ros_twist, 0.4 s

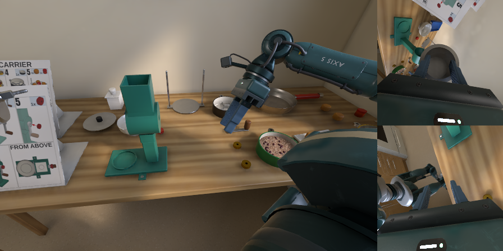R 314 -333 194, 2 57 -82, 73 -57 -38, 50. L 452 133 341, 60 -69 -40, 56 1 83, 47. Base. Head -36 39. Camera 99 -51 466, 63 -46 -63, -59 -81 0

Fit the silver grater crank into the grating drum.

right_twist: {linear: {x: 0.090, y: -0.193, z: -0.105}, angular: {x: -0.60, y: -0.07, z: 0.25}}
right_gripper: {position: 0.050}
left_twist: {linear: {x: 0.000, y: 0.000, z: 0.000}, angular: {x: 0.00, y: 0.00, z: 0.00}}
left_gripper: {position: 0.049}
cmd_vel: {linear: {x: 0.000, y: 0.000}, angular: {z: 0.000}}
head: {pan: 0.00, tilt: 0.00}
